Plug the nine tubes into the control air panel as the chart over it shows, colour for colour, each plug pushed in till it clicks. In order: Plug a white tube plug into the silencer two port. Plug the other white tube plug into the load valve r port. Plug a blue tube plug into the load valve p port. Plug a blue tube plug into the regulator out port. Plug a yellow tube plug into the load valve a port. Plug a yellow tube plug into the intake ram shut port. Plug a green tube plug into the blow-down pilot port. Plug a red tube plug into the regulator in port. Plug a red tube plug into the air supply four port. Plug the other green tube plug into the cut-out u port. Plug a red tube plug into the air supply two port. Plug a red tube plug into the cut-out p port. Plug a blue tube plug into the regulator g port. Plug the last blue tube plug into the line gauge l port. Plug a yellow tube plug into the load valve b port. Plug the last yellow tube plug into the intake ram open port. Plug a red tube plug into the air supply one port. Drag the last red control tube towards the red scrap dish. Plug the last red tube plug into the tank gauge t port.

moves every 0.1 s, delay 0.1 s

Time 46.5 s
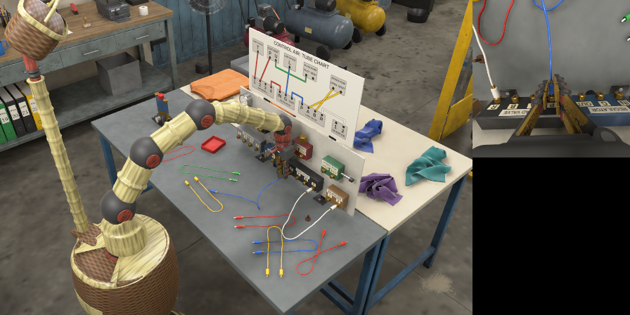C538 R550824637507600506437500577011e466709580

R506497505
R507497506
hold
hold
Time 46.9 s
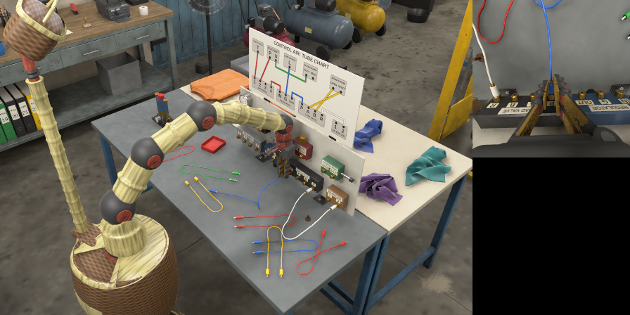C538 R551824638507600505437500577011e467711582

hold
R501497501
R499497499
R498497499
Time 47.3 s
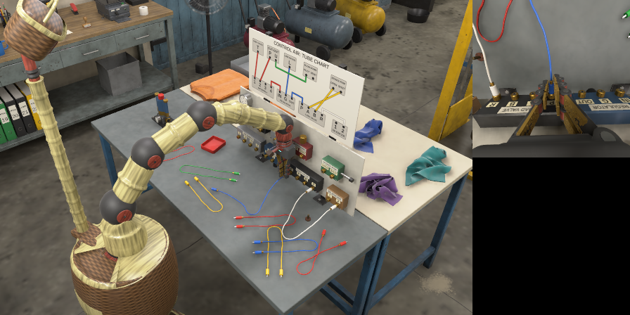C538 R551824638508600506437500577011e466710581

R498497499
hold
hold
R498497499500500500515
hold
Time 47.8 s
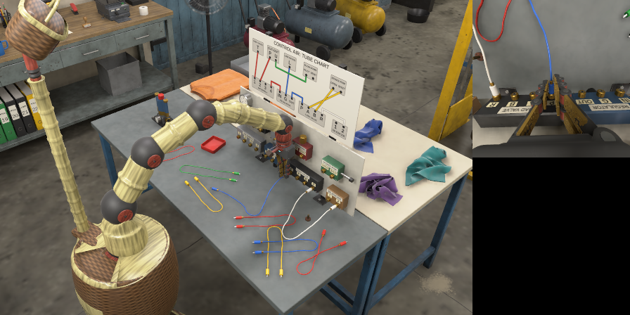C538 R551824638508599506437500577011e466709581

hold
hold
hold
hold
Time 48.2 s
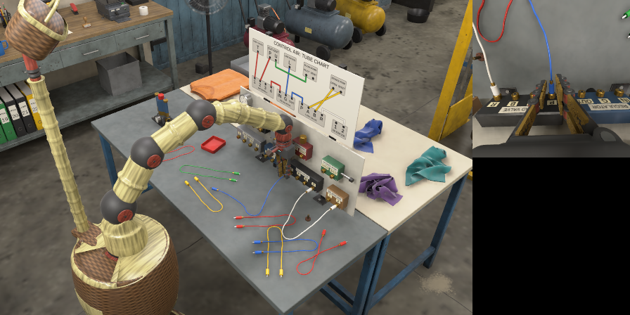C538 R551823638508599506437500577026e466709581

hold
hold
R496495497
R490490493
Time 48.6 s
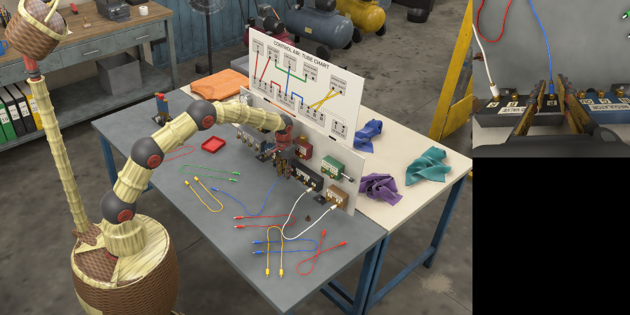C538 R551823637508600506437500577026e466709580

R480484485
R468480474
R457481467500498500500
R449486464500495500500
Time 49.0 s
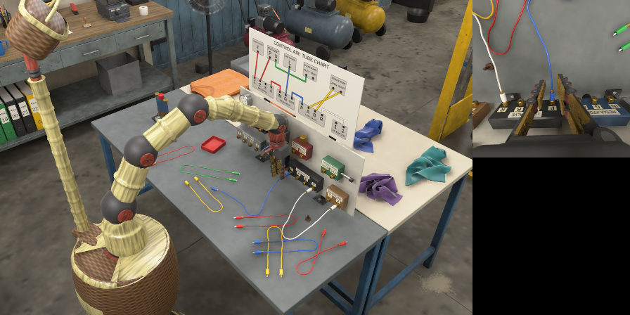C538 R539817628509599507436500577026e456696573

R446493471500488501500
R446498484499476501500
R450501498499467501500
R456504507499463501500
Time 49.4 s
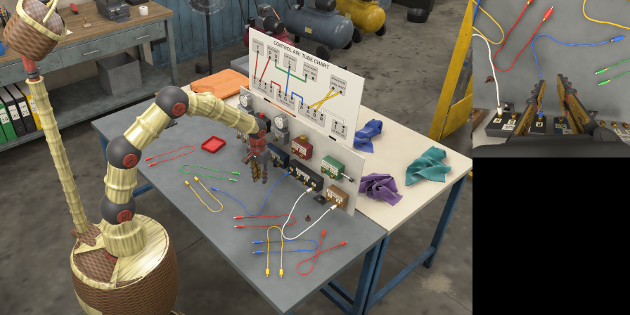C538 R518816620507599509416501555026e442686566

R462504511499462501500
R464504512499461501500
R464503513500462501500
R464503512500462501500
